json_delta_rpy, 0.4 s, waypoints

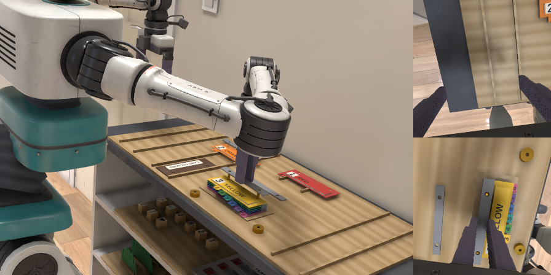R 408 -272 869, 0 0 -100, -100 -1 0, 17. L 410 179 953, 0 0 -100, 0 -100 0, 128. Base. Camera -401 -1131 1399, 58 73 -35, 80 -58 11

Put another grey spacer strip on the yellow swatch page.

{"right": {"position": {"x": -0.2, "y": 0.3, "z": -10.7}, "grip": 0.07}}
